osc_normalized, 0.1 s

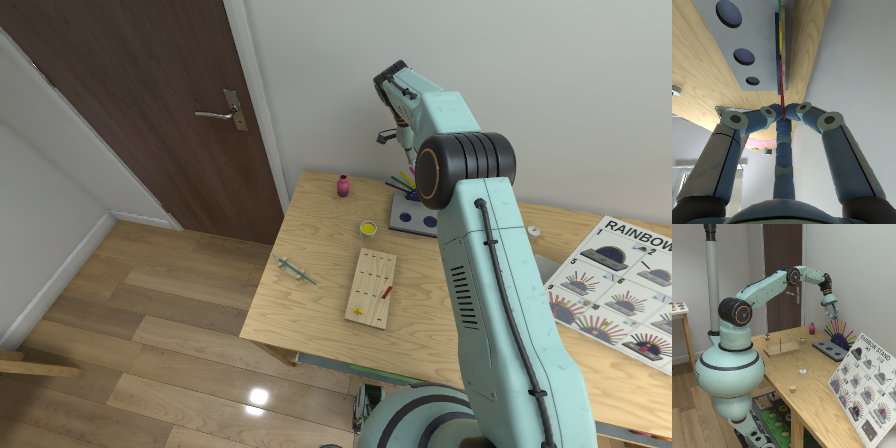R 660 92 203, 2 -52 -86, 86 -43 28, 1, tips 0 -9 146, 8 5 146, -7 4 146. Base. Head 12 57. Camera 37 225 756, 53 11 -84, 21 -98 0

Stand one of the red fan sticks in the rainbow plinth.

[-0.004, -0.009, -0.025, 0.000, 0.000, 0.000, 1.00, 0.000, 0.000, 0.000, 0.000, 0.000, 0.000, 0.000, 0.000, 0.000, 0.000, 0.000, 0.000, 0.000, 0.000]
